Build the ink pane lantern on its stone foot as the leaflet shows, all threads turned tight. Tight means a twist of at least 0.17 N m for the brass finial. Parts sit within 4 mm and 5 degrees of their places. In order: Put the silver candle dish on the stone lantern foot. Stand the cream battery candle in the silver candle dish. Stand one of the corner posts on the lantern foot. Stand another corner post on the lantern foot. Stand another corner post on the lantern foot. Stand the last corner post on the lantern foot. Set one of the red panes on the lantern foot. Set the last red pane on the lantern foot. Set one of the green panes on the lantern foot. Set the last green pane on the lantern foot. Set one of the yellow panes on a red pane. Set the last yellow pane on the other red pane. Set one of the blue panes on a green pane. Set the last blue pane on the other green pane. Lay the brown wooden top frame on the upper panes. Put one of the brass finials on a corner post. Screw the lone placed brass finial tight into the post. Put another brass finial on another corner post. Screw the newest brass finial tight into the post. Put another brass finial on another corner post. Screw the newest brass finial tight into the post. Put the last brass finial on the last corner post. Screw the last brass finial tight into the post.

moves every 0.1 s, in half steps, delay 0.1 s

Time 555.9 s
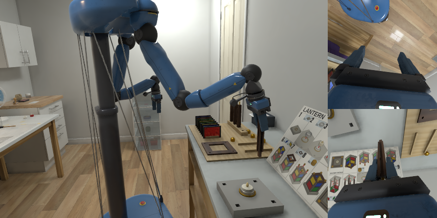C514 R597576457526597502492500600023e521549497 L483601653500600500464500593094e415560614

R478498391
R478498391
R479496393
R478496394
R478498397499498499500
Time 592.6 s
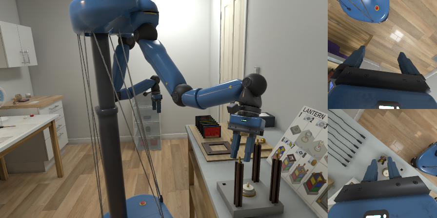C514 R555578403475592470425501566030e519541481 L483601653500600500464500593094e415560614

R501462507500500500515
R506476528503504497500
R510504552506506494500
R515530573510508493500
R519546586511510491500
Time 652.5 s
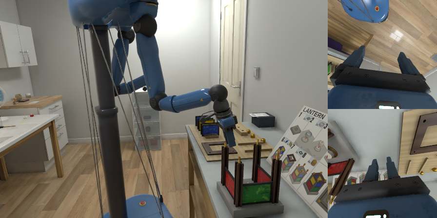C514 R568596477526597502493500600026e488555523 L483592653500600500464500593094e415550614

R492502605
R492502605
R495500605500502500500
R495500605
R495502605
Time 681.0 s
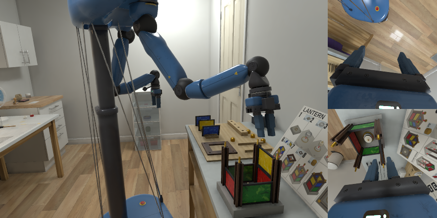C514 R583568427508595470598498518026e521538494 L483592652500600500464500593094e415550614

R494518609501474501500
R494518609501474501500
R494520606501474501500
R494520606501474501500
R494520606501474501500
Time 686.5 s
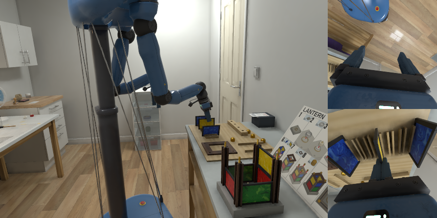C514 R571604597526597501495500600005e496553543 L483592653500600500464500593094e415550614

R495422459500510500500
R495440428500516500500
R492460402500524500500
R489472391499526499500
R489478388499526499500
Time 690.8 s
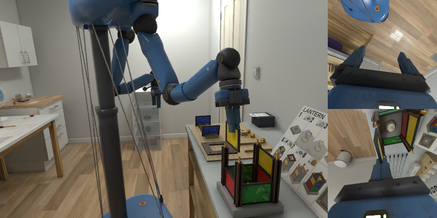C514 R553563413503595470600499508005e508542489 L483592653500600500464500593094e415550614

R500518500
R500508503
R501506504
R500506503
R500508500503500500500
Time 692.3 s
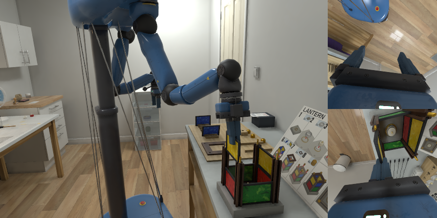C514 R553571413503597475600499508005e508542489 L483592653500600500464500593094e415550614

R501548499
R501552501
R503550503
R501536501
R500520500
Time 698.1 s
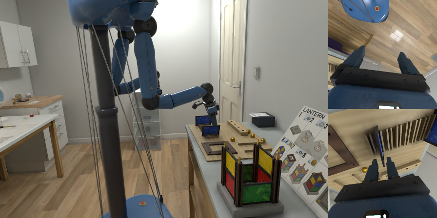C514 R572604566525594524495476597026e481555529 L483592653500600500464500593094e415550614

R499530507
R499526507
R499514504
R501504501
hold
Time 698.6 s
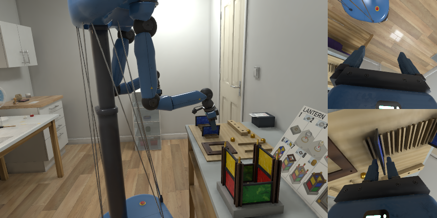C514 R572610568525594524495476597026e481555529 L483592653500600500464500593094e415550614

hold
R500498500500500503474
hold
R500500500500500500500
hold
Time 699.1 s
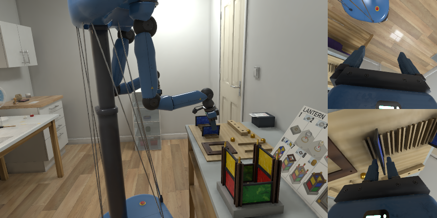C514 R572610568524594524496476597025e482555529 L483592653500600500464500593094e415550614

hold
hold
hold
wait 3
R500472500
R500444494
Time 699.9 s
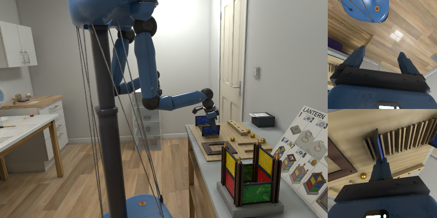C514 R572610568524594524495476597005e482555529 L483592653500600500464500593094e415550614

R498430473
R500430449497500500500
R501440425496500499500
R501450408496500499500
R501456400496500499500
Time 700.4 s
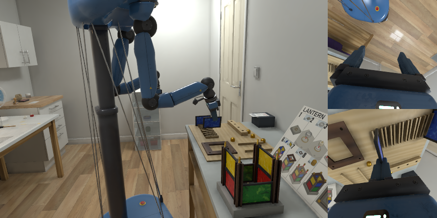C514 R572592555525594523495477597005e481555528 L483592653500600500464500593094e415550614

R501460400496498499500
R501462400493498499500
R502462401494500497500
R504462400494500497500
R502464398493500496500
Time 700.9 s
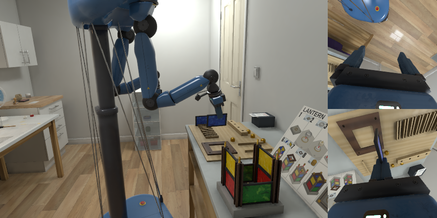C514 R573581527527594520494481598005e484555527 L483592653500600500464500593094e415550614

R502466395494500494500
R502468395494500494500
R504470397494500494500
R504470397496500493500
R504472394496500493500
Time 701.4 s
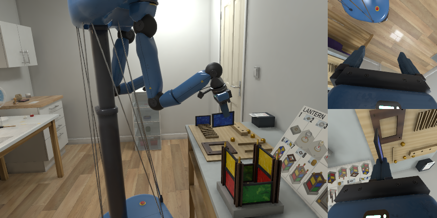C514 R573571499532593516492486599005e493554521 L483592653500600500464500593094e415550614

R504474394494500492500
R502476395494500492500
R502476395496500493500
R502478395496500496500
R502482395494500497500
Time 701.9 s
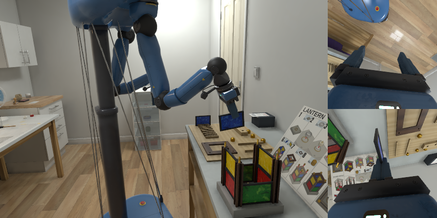C514 R574564469539591513491490599005e501550507 L483592653500600500464500593094e415550614

R501484394
R501484394494502500500
R501486394493502501500
R501488394494500503500
R499490393494500506500
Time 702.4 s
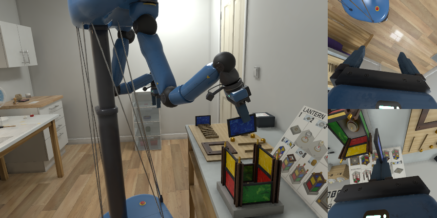C514 R574560440539592509491494599005e509541489 L483592653500600500464500593094e415550614

R499492393493500507500
R499494398493500507500
R499496407494502506500
R499498424494502506500
R498500439494500506500
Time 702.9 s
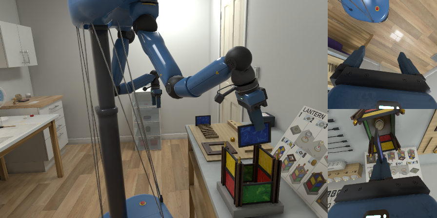C514 R574559412533594505491498600005e515527472 L483592652500600500464500593094e415550614

R500504460
R500506477497500503500
R500504492
hold
hold
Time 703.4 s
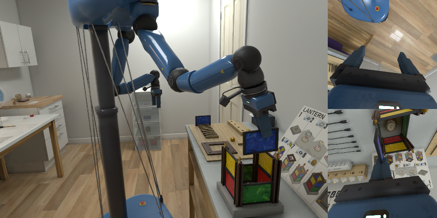C514 R574560404530595502491500600005e516523469 L483592652500600500464500593094e415550614

hold
R500500500
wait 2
R497504500503502500500
R493512499
R494522497503500500500
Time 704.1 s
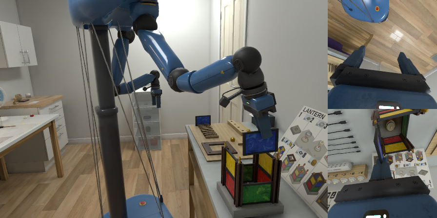C514 R573561403530595503492499600005e516523469 L483592653500600500464500593094e415550614

R497528500
R500522500
R500516500
R499508501
R496504501
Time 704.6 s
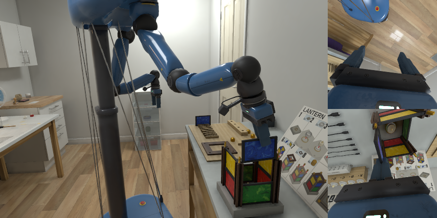C514 R573567403530595504492498600005e515524469 L483592652500600500464500593094e415550614

R496506501
R500508500500500503500
R503510503499500507500
R506510503497500509500
R504508504500500506500
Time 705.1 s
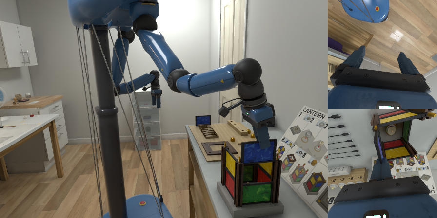C514 R573569404526596503492499600005e516524469 L483592652500600500464500593094e415550614

R503502503
hold
hold
R499508496
R500520492
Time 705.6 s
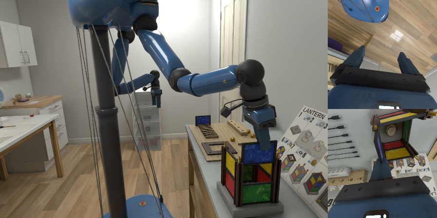C514 R573571404526597504492498600005e517523469 L483592653500600500464500593094e415550614

R501536496
R501548501
R500554503
R500550503
R499536501
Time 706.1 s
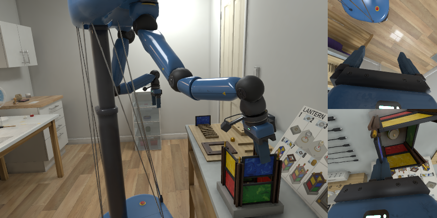C514 R574583403526597504492498600005e517523469 L483592652500600500464500593094e415550614

R499518501
R500506500
R500502500
hold
hold
R500500500500500500517
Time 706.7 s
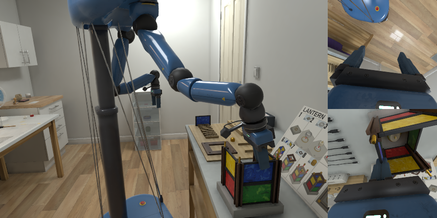C514 R574586404525597504492498600005e517523469 L483592653500600500464500593094e415550614

hold
hold
hold
R500500500
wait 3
R500474500
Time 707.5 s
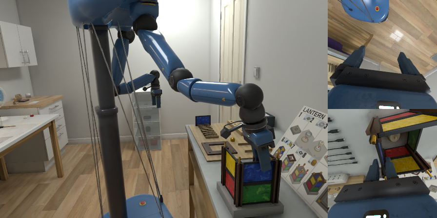C514 R574586404525597504492498600022e517523469 L483592653500600500464500593094e415550614

R500450503500500500504
R497452525
R496464552
R495476579
R494486600500502500500
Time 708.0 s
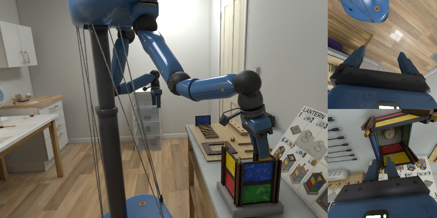C514 R573576411526597503492499600026e514532477 L483592652500600500464500593094e415550614

R494494612
R492498613
R494502612
R495504610
R495506610
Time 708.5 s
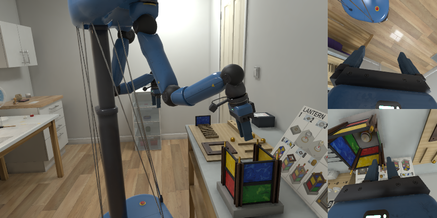C514 R571574441526597502493499600026e506546499 L483592653500600500464500593094e415550614

R495508610
R495510610
R498512610
R498512610500502500500
R496514609
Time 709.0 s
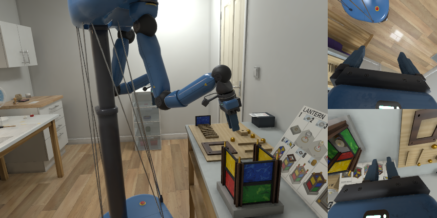C514 R570577472526597502493499600026e496553516 L483592653500600500464500593094e415550614

R496516609
R498516607
R498516607
R498516607
R499518609
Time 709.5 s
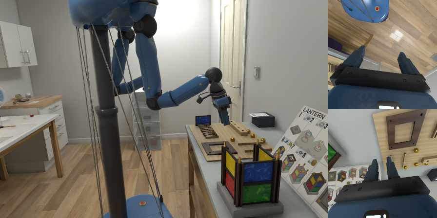C514 R569581502526597502494500600026e484555527 L483592653500600500464500593094e415550614

R501518607
R499516606
R499516606
R501516607
R501516607
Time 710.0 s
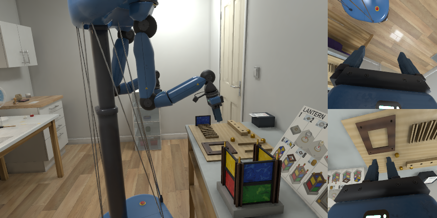C514 R569586532526597502494500600026e478555528 L483592653500600500464500593094e415550614

R502516609
R502516609500502500500
R502514609
R502514609
R504512610503500500500
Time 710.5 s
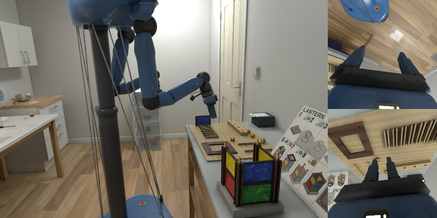C514 R569590562526597501495501600026e485555530 L483592653500600500464500593094e415550614

R504512610
R504512610
R502512609
R504510610
R505510609
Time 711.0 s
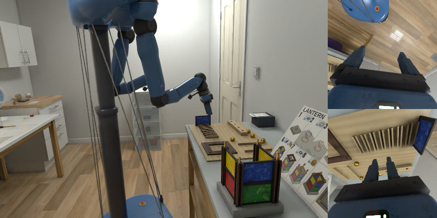C514 R569594592526597501495500600026e496553542 L483592653500600500464500593094e415550614

R504510605
R502510598
R502510581
R503510562500500500500
R502512538
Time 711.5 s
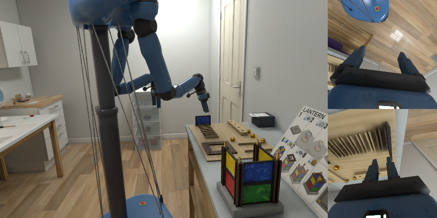C514 R570597618526597501495500600026e504547557 L483592653500600500464500593094e415550614

R500512520
R500508508
hold
hold
hold
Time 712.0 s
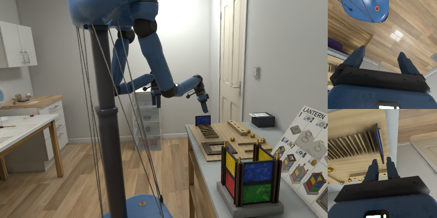C514 R570599622526597501495500600026e505546559 L483592653500600500464500593094e415550614

hold
R499522499
R496546499
R496552499
R499546499
R500526500
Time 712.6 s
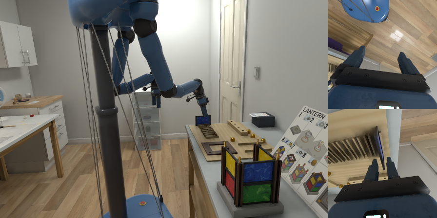C514 R569608622526597501495500600026e505546559 L483592653500600500464500593094e415550614

hold
R500500500
R500500500500502500474
hold
hold
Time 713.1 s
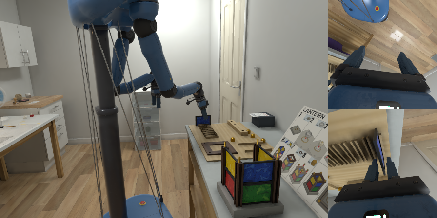C514 R570610622526597501496500600026e505546559 L483592653500600500464500593094e415550614

hold
hold
hold
hold
hold
R500470500
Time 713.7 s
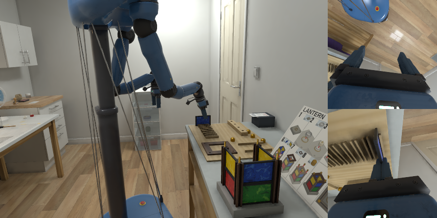C514 R570610622526597501496500600005e505546559 L483592653500600500464500593094e415550614

R500438497
R500424480
R498424459
R498438431500500500500
R501460405
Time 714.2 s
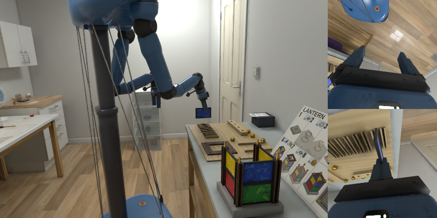C514 R569592614526597502496499600005e502549553 L483592653500600500464500593094e415550614

R502476393
R502482390499498499500
R502484390
R501486391499500499500
R501486391
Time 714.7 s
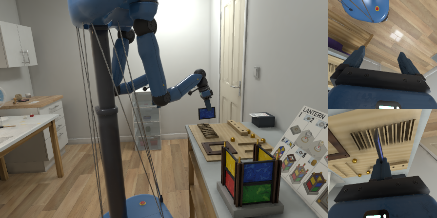C514 R570586584527596502495499600005e493554537 L483592652500600500464500593094e415550614

R504486391500500497500
R505488390
R505490390
R506490391497500497500
R506490391499500496500
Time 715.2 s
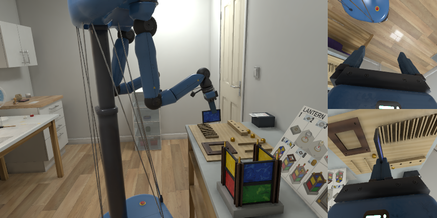C514 R571583553529596502494499600005e483555529 L483592652500600500464500593094e415550614

R506490391
R506490391497500497500
R506492391497500497500
R508494390500500497500
R508494390500500497500
